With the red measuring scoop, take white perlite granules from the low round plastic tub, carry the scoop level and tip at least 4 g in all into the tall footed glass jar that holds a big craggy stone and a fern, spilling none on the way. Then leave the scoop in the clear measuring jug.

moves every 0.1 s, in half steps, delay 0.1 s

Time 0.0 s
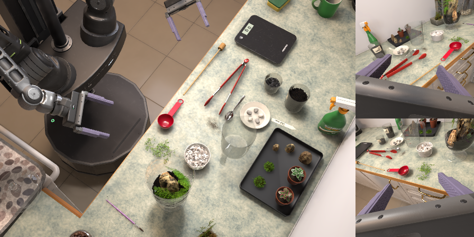C565 R436824402583556497494503400110e327752461 L510823492538534414412542478110e419747563

hold
R504502502496496501500
R508504503487490503496
R515508508475482508500
R520514511467476510497
R527518513456468514500
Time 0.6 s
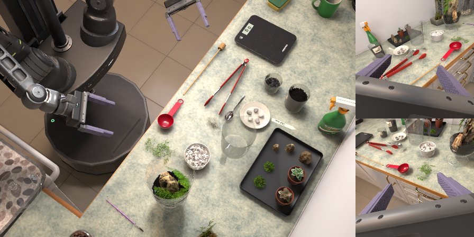C565 R439826404581559498505490401103e328752459 L510823492538534414412542478110e419747563

R533518514449460517496
R536518514446454517500
R537518516445450519496
R534516515446448520500
R533514514448448519496
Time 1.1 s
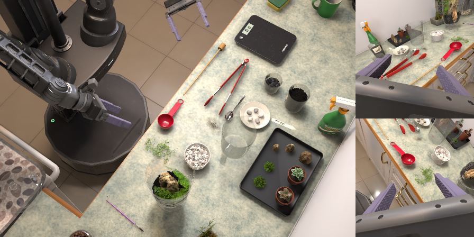C565 R449831407570571497548450428095e334749451 L510823492538534414412542478110e419747563

R533512514449446517500
R531510515450444519496
R531508515453440522500
R530508514456440522496
R527508513459438520500
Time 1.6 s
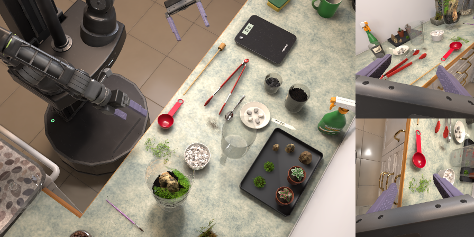C565 R459834412555584495584445499083e347746440 L510823492538534414412542478110e419747563

R527506516459436520496
R527506516462436520500
R527506516466434522496
R526504515467432523500
R526504515469432522496
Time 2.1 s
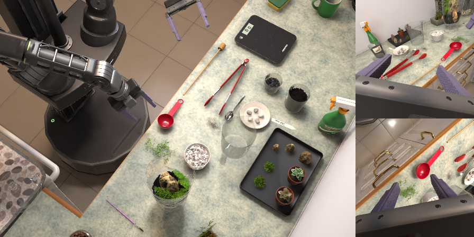C565 R466836415541591495574470560075e357747431 L510823492538534414412542478110e419747563

R524506516473432521500
R524508516476430521496
R524508516476430521500
R522508516479428521496
R522510516483428523500
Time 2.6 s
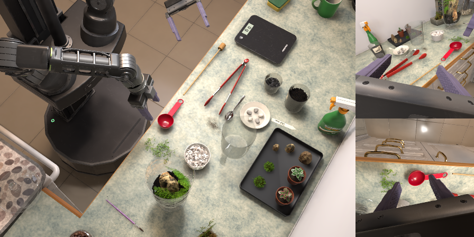C565 R474838420523597494514503599063e376753419 L511823492538534414412542478110e419747563

R522510516486428523497
R523512517487426522500
R523514517490426522496
R526516518493428522500e569532501
R530516516494432521494e571524521
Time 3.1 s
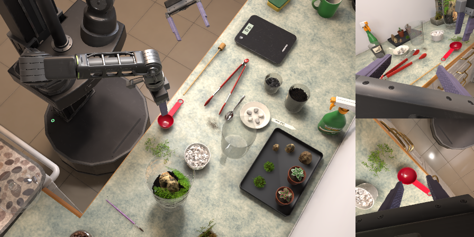C565 R480842424507600493452509587056e391760415 L511823492538534414412542478110e419747563

R533516517496442517500e566520530
R533516514496452514500e558520534
R530512511498464510500e549520532
R523508509499474508500e539514530
R515506505500486503500e524506524
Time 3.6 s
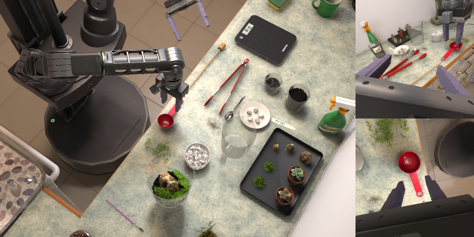C565 R489846427495600492417501556050e408767422 L511823492538534414412542478110e419747563

R507502502500494500500e508500512
hold
R496498498
R496498498499502498497
R497506500
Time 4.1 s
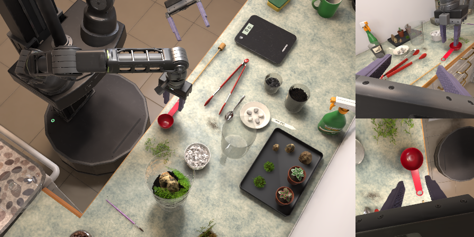C565 R491847428495599491414500552050e411767425 L511823492538534414412542478110e419747563

R497518503500500500500e502498509
R497534503500500500489e506500510
R497546503500500500488
R497550503
R497542500
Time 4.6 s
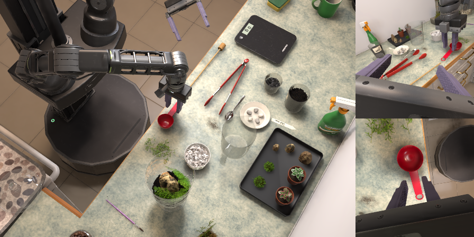C565 R491857428494599491415500552035e413768426 L511823492538534414412542478110e419747563

R497528500
R497518500
R498508501
hold
R497498500500498500465
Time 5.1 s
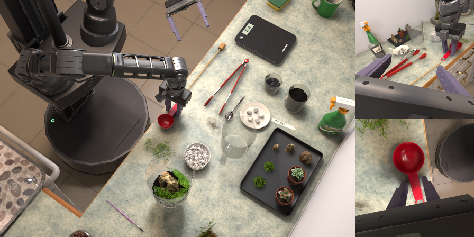C565 R491862428494599491415500552035e414769426 L511823492538534414412542478110e419747563

hold
hold
hold
hold
hold
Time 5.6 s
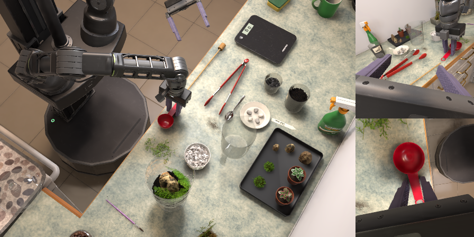C565 R491862428494599491414500551022e414769426 L511823492538534414412542478110e419747563

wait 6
R497498500
hold
R496496498
hold
R497498500
hold
R498494501500502500500
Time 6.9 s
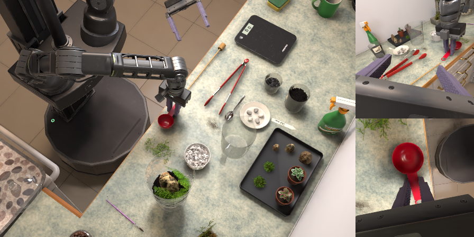C565 R490861428494599491414500551021e414769426 L511823492538534414412542478110e419747563

R497484500502506499500
R497476497500516497500
R497474497500532500500
R499476496498548501500
R501484492500562500500
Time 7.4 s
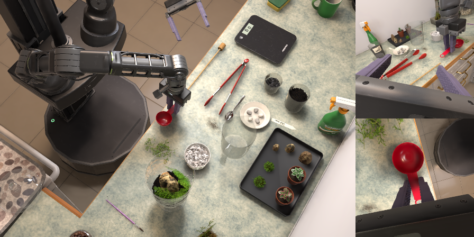C565 R490856427493599492429500570021e413768427 L511823492538534414412542478110e419747563

R499490493500570500500
R499492493500574500500
R499492493500576500500
R501492492500574500500
R501494492500574500500
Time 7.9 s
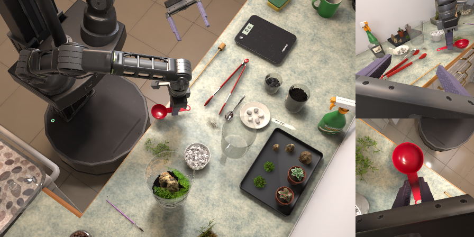C565 R491854426490599498484500599021e415769428 L511823492538534414412542478110e419747563

R501494492500576500500
R501496492500576500500
R502496493500574500500
R502496493500574500500
R502498493499576498500
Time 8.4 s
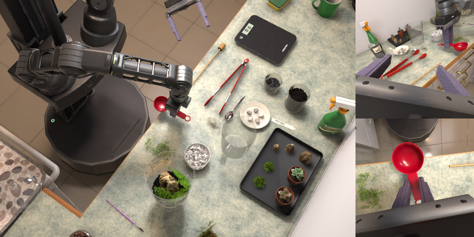C565 R492853423491599506559500581021e416769429 L511823492538534414412542478110e419747563

R503498492499576498500
R502500490500574500500
R502500490502574499500
R503502492502576499500
R503502492500576500500
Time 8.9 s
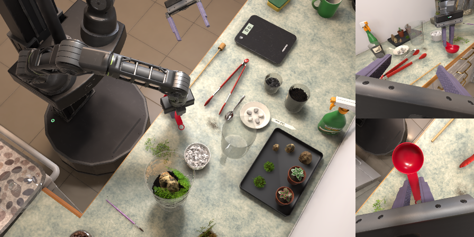C565 R493853421497599510596500528021e414768430 L511823492538534414412542478110e419747563

R502504490500574500500
R502504490499574498500
R502504490499576498500
R502504490500574500500
R502504490500572500500
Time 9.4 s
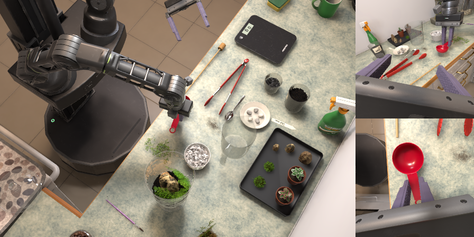C565 R495855419505599509588500452021e413765433 L511823492538534414412542478110e419747563

R502508490500566500500 L497498500
R501512492500554500500
R500516494500536500500
R500518497499518498500
R497518500499508498500
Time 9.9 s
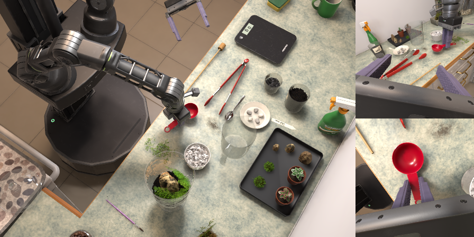C565 R496858417508599506560500420021e413764436 L511823492538534414412542478110e419747563

R497512500
R497506500500500500500
hold
hold
R498498501500500500517
hold
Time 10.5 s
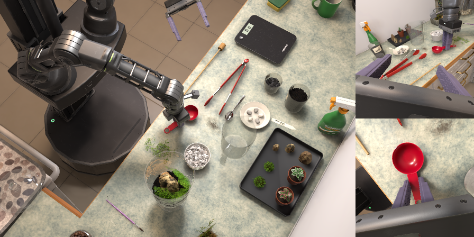C565 R496861417508599506558500419021e414765436 L511823492538534414412542478110e419747563

hold
hold
hold
hold
hold
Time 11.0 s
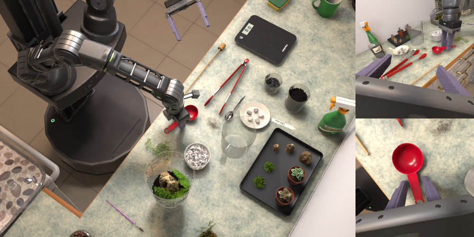C565 R496861417508599506558500419038e414765436 L511823492538534414412542478110e419747563

R496498498503500497500
R495496497506500492500
R493492495511500485500
R489490494517500477503
R488488492521500472500
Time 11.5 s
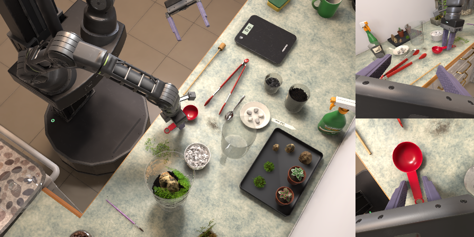C565 R495860416519597514558500419038e407761431 L511823492538534414412542478110e419747563

R488486492522498470500
R488488492524498469500
R487490490524500469500
R487492490524500469500
R488494492522500470500
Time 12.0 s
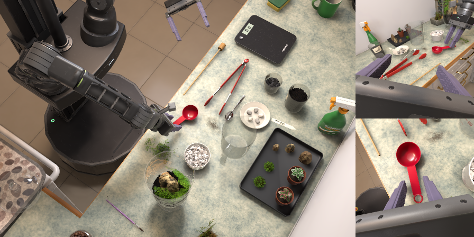C565 R492858414545583533559500419041e393759418 L510823492538534414412542478110e419747563

R489496494519500476500
R492496497514500483500
R496496498508500491500
hold
hold
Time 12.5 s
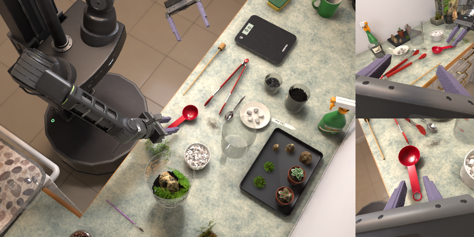C565 R490857413556572540559500419041e388761412 L511823492538534414412542478110e419747563

R497500500500500500497
R497502500
R498508501500500500494
R500514503
R501516504
R500514503
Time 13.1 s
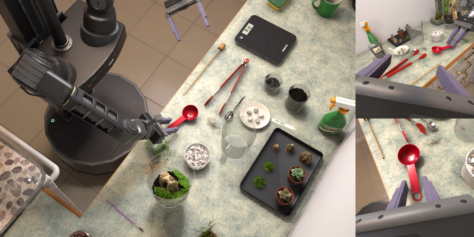C565 R490859413556572541559500419035e388761412 L510823492538534414412542478110e419747563

R500510503
hold
R498500501
R497498500502500499465
hold
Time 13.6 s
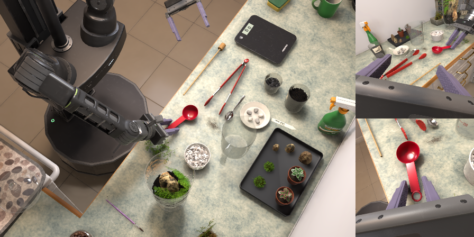C565 R491862413556572541559500419035e389762411 L510823492538534414412542478110e419747563

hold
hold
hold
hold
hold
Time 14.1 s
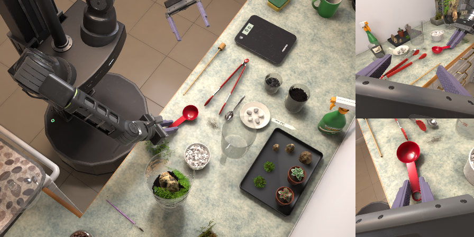C565 R491862413556572541559501419022e389763411 L511823492538534414412542478110e419747563

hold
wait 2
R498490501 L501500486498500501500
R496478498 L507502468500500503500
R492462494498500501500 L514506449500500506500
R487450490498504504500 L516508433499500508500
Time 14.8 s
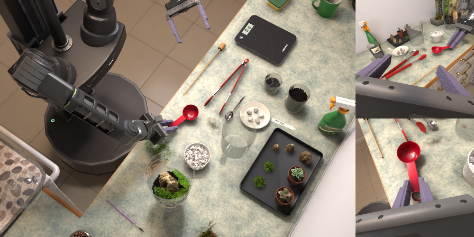C565 R490859413556572541559500419021e388761412 L512824487537535414411540478110e424747562

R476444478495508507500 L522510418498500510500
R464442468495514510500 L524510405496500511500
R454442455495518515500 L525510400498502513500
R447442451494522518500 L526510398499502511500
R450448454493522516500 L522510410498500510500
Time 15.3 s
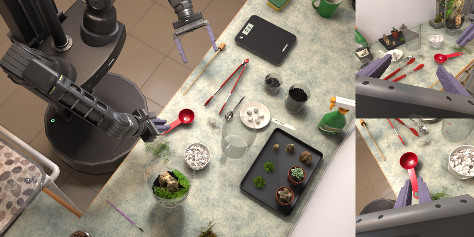C565 R483845405554578533550501413011e379754418 L518827465532537413407531479110e439748558

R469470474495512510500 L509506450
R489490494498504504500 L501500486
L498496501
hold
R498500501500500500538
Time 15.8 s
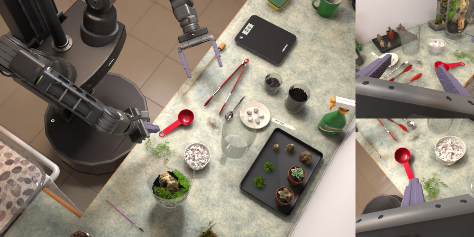C565 R476838399551583525540502409000e373751422 L521828453531538413406527479110e448750553

R501504504500498497500
R504512507502496496500
R508522512503494495500
R514530517502492493535 L499500498
R515536521503490492500
